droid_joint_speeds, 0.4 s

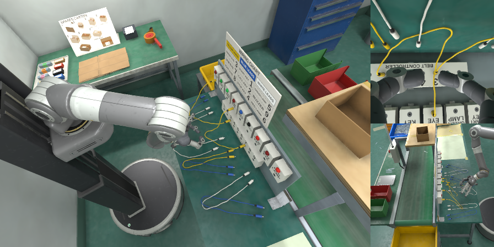R joints 44 86 15 125 4 -88 -90, 513 -97 849, 81 -5 -58, 11 99 8, 19, tips 0 -23 158, 30 125 157, 0 19 160, -30 121 160. Torso joints 983. Base. Camera 286 -576 1781, 17 53 -83, 87 -48 -13

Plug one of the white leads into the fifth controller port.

[0.08, 0.47, 0.26, -0.38, -0.03, -0.64, 0.08, 0.93, 0.000, 0.008, 0.000, 0.000, 0.001, 0.000, 0.000, -0.001, -0.001, 0.000, -0.001, 0.000, 0.000, 0.000, 0.000, 0.000]
